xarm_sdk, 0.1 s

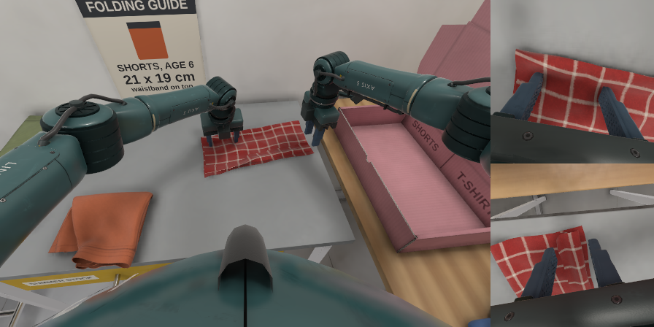R 609 -194 840, 2 -2 -100, -97 -24 -1, 40. L 637 69 796, 25 5 -97, 21 -98 0, 69. Base. Head 0 50. Camera 106 0 1313, 64 0 -76, 0 -100 0
right.set_servo_cartesian([609.0, -194.5, 840.0, -179.2, -1.2, -76.0])
right.set_gripper_position(309)
left.set_servo_cartesian([637.4, 69.1, 795.8, 179.8, -14.8, 12.4])
left.set_gripper_position(536)
base.move(0.0, 0.0, 0.0)
head.move(0.0, 49.9)

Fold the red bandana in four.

right.set_servo_cartesian([607.3, -196.2, 838.7, -180.0, -0.9, -78.4])
left.set_servo_cartesian([637.7, 69.1, 794.7, 179.6, -14.9, 12.4])
base.move(-0.2, 0.1, 0.0)
